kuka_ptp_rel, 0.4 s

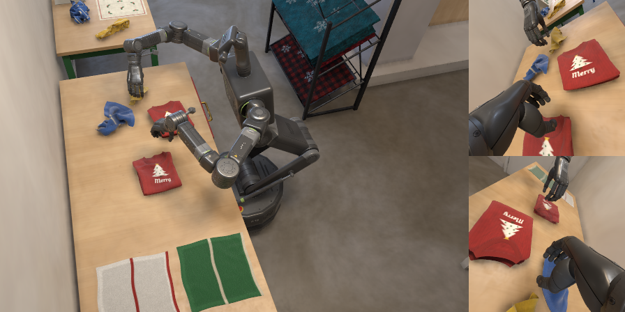R joints 96 57 -72 94 114 -76 -43, 509 -221 912, 0 0 -100, 18 98 0, 40, tips 15 19 124, 21 74 125, 4 74 126, -12 74 122, -28 77 110. L joints 102 51 -80 119 91 -63 9, 448 99 913, 0 0 -100, -50 87 0, 39, tips 15 -20 124, 21 -74 125, 4 -75 125, -13 -75 122, -28 -76 110. Torso joints 174. Base. Camera 608 1371 2383, -23 -58 -78, -95 30 6

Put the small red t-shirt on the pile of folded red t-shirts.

R: PTP_REL {A1 -0.05, A2 -2.13, A3 -0.13, A4 0.05, A5 -0.85, A6 0.73, A7 1.49}
R: GRIP(42.6)
R: SET_thumb({thumb_x -0.1, thumb_y -1.8, thumb_z 0.0})
R: SET_index({index_x 0.0, index_y 1.6, index_z 0.0})
R: SET_middle({middle_x 0.0, middle_y 1.9, middle_z 0.0})
R: SET_ring({ring_x 0.0, ring_y 1.9, ring_z 0.0})
L: PTP_REL {A1 -0.43, A2 0.21, A3 0.09, A4 -0.54, A5 0.79, A6 0.10, A7 -2.00}
L: GRIP(42.2)
L: SET_thumb({thumb_x -0.1, thumb_y 1.8, thumb_z 0.0})
L: SET_index({index_x 0.0, index_y -1.9, index_z 0.0})
L: SET_middle({middle_x 0.0, middle_y -0.9, middle_z 0.0})
L: SET_ring({ring_x 0.0, ring_y -1.9, ring_z 0.0})
L: SET_little({little_x 0.0, little_y -1.8, little_z 0.0})
SET_base({forward -0.2, left -0.4, turn_left -0.02})
